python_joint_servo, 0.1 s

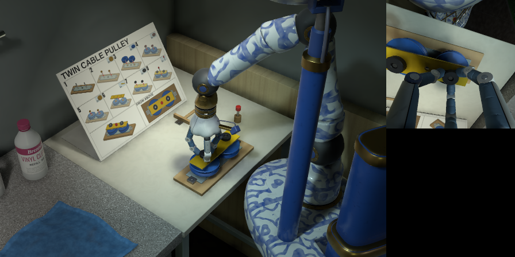R joints -24 6 29 129 -4 46 -51, 262 255 82, -1 0 -100, -28 96 0, 25, tips 0 -21 145, 18 9 146, -18 11 145. Torso joints 520. Base. Camera -831 706 1130, 73 -28 -63, -35 -94 0
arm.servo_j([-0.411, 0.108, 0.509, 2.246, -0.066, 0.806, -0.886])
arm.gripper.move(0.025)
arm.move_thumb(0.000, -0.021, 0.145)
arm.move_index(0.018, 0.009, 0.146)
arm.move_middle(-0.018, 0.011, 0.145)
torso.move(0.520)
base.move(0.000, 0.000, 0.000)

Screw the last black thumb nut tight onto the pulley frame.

arm.servo_j([-0.452, 0.102, 0.466, 2.247, -0.056, 0.804, -0.381])
arm.gripper.move(0.010)
arm.move_thumb(0.000, -0.005, 0.138)
arm.move_index(-0.003, -0.002, 0.133)
arm.move_middle(0.002, -0.001, 0.133)
